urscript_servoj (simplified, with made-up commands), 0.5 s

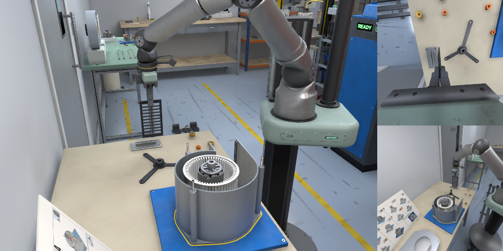R joints 42 41 -55 98 38 61 -41, 126 -522 199, -1 -1 -100, 93 36 -1, 3. Torso joints 569. Base. Camera 1136 -239 586, -90 -13 -42, -13 99 -2
servoj([0.7371, 0.7211, -0.9578, 1.7135, 0.6601, 1.0590, -0.7146])
rq_move(248)
set_torso([0.569])
set_base([0.000, 0.000, 0.0000])

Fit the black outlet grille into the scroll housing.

servoj([0.2870, 0.4919, -1.1321, 1.9340, 0.5087, 1.0452, -0.4420])
rq_move(254)
set_base([0.000, 0.000, -0.0003])
